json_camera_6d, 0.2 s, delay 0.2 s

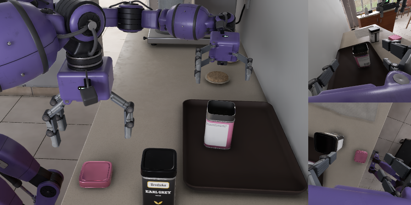R -124 70 683, 0 85 52, -100 1 0, 128. L 199 -75 953, -16 75 -64, -99 -8 15, 128. Camera 594, 0 -85 -52
{"right": {"position": [-0.124, 0.070, 0.683], "rotation": [0.005, 0.520, -0.854, -1.000, 0.005, -0.002], "gripper": 0.128}, "left": {"position": [0.199, -0.075, 0.953], "rotation": [-0.061, -0.653, -0.755, -0.985, -0.082, 0.151], "gripper": 0.128}}

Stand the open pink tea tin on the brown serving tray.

{"done": true}
